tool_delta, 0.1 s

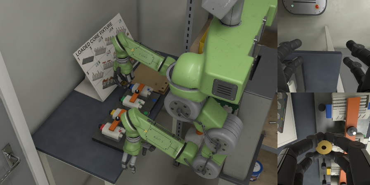R -95 1219 1305, 0 100 1, 89 0 -45, 0, tips 19 -6 146, 18 7 146, -18 9 145, -18 -8 146. L -39 1252 870, 0 100 -1, -45 0 -90, 80, tips 19 48 146, 18 -48 146, -18 -48 146, -18 48 147. Base. Camera 1355, -1 70 71, 100 2 0

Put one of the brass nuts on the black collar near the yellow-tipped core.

R433511491500499500500t499507496i500486493m500488495r500514493 L500500500500500500501t500500500i500499500m500499500r500500500 B500500500
